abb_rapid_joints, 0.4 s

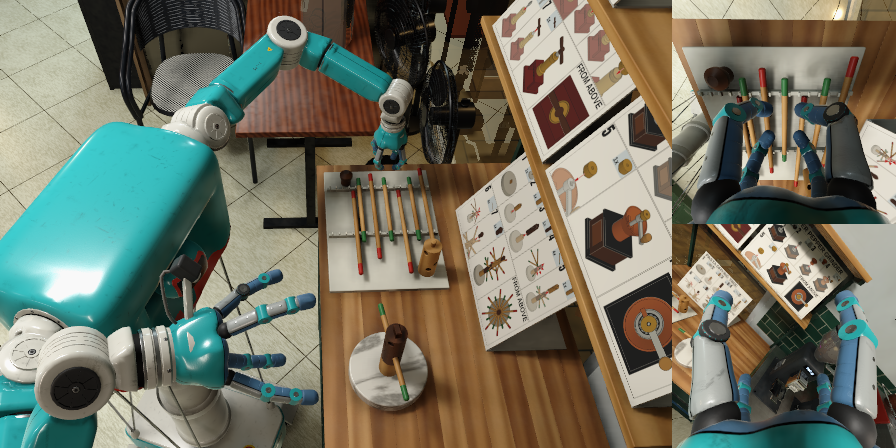R joints 80 74 -12 119 -94 72 -49, 421 -203 1489, 78 58 -24, 58 -81 -8, 126, tips 0 -73 123, 72 0 123, 0 72 123, -72 0 123. L joints 34 93 -51 89 97 -71 -110, 377 592 966, 0 -1 -100, 41 91 -1, 36, tips 0 25 123, 25 0 123, 0 -24 123, -25 0 123. Torso joints 527. Base. Camera 543 -461 2054, -17 59 -79, 95 31 2
T_ROB_R: MoveAbsJ [79.5,73.8,-12.3,119.3,-94.3,72.1,-48.8], vmax, fine, tool0;
T_ROB_R: g_MoveTo 126.1;
T_ROB_R: Set_thumb [0.0,-72.6,123.2];
T_ROB_R: Set_index [72.4,0.0,123.3];
T_ROB_R: Set_middle [0.0,72.4,123.3];
T_ROB_R: Set_ring [-72.4,0.0,123.3];
T_ROB_L: MoveAbsJ [33.6,93.5,-50.6,89.0,96.6,-71.2,-109.7], vmax, fine, tool0;
T_ROB_L: g_MoveTo 35.6;
T_ROB_L: Set_thumb [0.0,24.7,122.6];
T_ROB_L: Set_index [25.1,0.0,122.5];
T_ROB_L: Set_middle [0.0,-24.3,122.9];
T_ROB_L: Set_ring [-24.9,0.0,123.0];
Set_torso [527.2];
Set_base [0.0,0.0,0.0];

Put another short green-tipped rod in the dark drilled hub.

T_ROB_L: MoveAbsJ [33.0,88.7,-52.1,88.9,91.5,-69.0,-105.8], vmax, fine, tool0;
T_ROB_L: g_MoveTo 28.4;
T_ROB_L: Set_thumb [0.0,21.3,122.6];
T_ROB_L: Set_index [20.8,0.0,121.5];
T_ROB_L: Set_middle [0.0,-18.8,121.7];
T_ROB_L: Set_ring [-19.2,0.0,121.9];
Set_base [0.1,0.0,0.0];
